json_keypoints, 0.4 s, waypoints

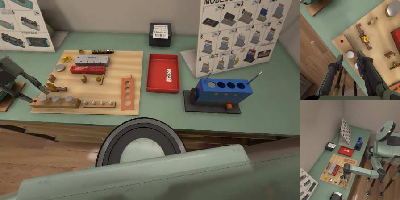R 500 364 94, 0 0 -100, 71 -70 0, 40. Base. Head -8 61. Camera 220 -10 449, 48 -7 -88, -15 -99 0
{"arm": {"points": [499.9, 363.8, 214.4, 478.6, 384.8, 94.4, 521.2, 342.7, 94.4]}, "base": [0.0, 0.0, 0.000], "head": [-0.146, 1.068]}

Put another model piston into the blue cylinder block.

{"arm": {"points": [499.5, 363.2, 191.7, 479.0, 384.1, 71.5, 521.4, 341.8, 71.9]}, "base": [0.0, 0.1, 0.000]}
